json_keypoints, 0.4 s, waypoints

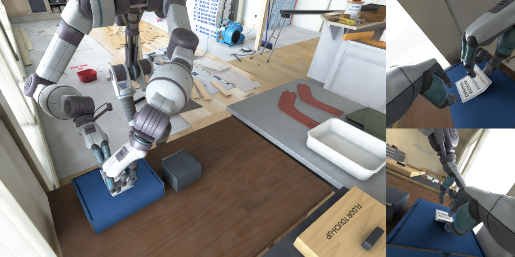R 656 -415 120, 46 7 -89, 88 -19 44, 7, tips 21 38 153, 24 77 155, 9 54 93. L 761 -408 119, 0 1 -100, -4 100 1, 11, tips 22 -35 153, 23 -80 155, 8 -54 93. Base. Camera 1277 -516 736, -64 47 -61, 58 82 3
{"right": {"points": [601.6, -423.6, 226.0, 644.6, -412.8, 113.7, 668.0, -417.7, 125.3], "thumb": [20.9, 38.4, 153.2], "index": [23.6, 76.5, 154.5], "middle": [8.8, 54.4, 93.0]}, "left": {"points": [761.0, -408.9, 238.6, 759.9, -392.5, 118.7, 761.1, -423.6, 118.5], "thumb": [21.8, -35.4, 153.2], "index": [23.5, -79.6, 154.6], "middle": [8.5, -54.3, 93.0]}, "base": [0.0, 0.0, 0.000]}

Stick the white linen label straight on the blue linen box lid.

{"right": {"points": [615.9, -422.5, 225.9, 645.7, -412.3, 109.4, 670.6, -417.3, 118.4], "thumb": [21.9, 38.4, 153.2], "index": [23.4, 76.5, 154.5], "middle": [8.8, 54.4, 93.1]}, "left": {"points": [761.3, -409.0, 238.4, 760.0, -392.3, 118.5, 761.3, -424.0, 118.3], "thumb": [21.4, -34.8, 153.0], "index": [23.4, -79.8, 154.6], "middle": [8.3, -54.3, 93.2]}, "base": [0.1, 0.0, 0.000]}
